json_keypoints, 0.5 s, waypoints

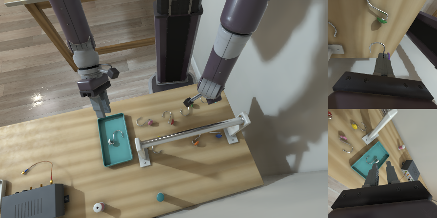R 428 -347 986, 67 7 -74, 71 -35 61, 25. L 354 56 901, -35 29 -89, -93 -23 29, 1. Camera 681 -178 1557, -39 6 -92, 12 99 1
{"right": {"points": [347.5, -355.0, 1074.8, 411.6, -338.8, 972.2, 443.6, -354.4, 999.6]}, "left": {"points": [395.6, 21.5, 1007.9, 343.6, 53.6, 904.0, 363.4, 58.6, 897.9]}}

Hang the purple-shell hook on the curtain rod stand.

{"right": {"points": [342.2, -332.4, 1082.6, 407.2, -292.6, 987.2, 432.2, -327.5, 1000.3]}, "left": {"points": [421.5, -9.7, 1047.7, 383.4, -18.5, 933.8, 402.7, -21.3, 929.3]}}
